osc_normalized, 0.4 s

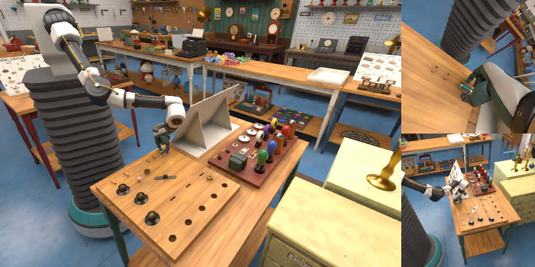R 284 -523 17, 3 -10 -99, -35 93 -10, 16, tips 15 25 124, 15 68 125, 7 43 74, -10 40 66, -21 39 59. Base. Camera 15 -1307 597, 45 73 -51, 86 -51 1

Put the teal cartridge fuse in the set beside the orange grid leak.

[0.000, 0.000, 0.000, 0.000, 0.000, 0.000, 0.80, 0.000, 0.026, 0.000, -0.006, -0.020, 0.000, 0.000, 0.000, 0.000, 0.000, 0.000, 0.000, 0.000, 0.000, 0.000, 0.000, 0.000, 0.000]
